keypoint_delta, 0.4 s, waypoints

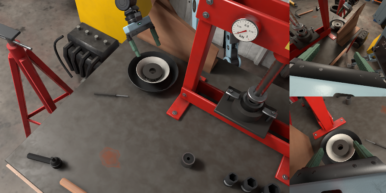R 25 795 743, 44 68 -59, -80 0 -60, 95. L 588 622 758, -82 57 -6, 0 11 99, 110. Camera 947, 1 84 54, 100 -1 0

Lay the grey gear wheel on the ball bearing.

done
